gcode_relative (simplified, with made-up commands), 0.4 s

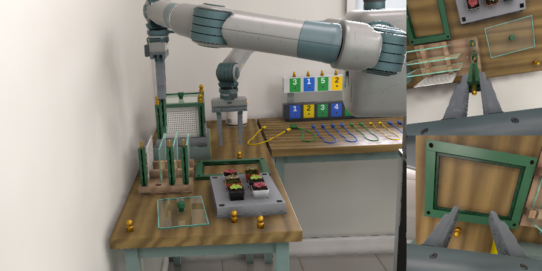R 513 -242 99, 0 0 -100, 99 14 0, 60. L 700 14 327, 1 1 -100, -14 99 0, 20. Base. Camera 334 1522 586, 15 -96 -25, -99 -14 -5

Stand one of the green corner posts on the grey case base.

T2 G91 G1 X-86.7 Y-19.8 Z-19.6 A-0.2 B0.1 C1.3 S0.0
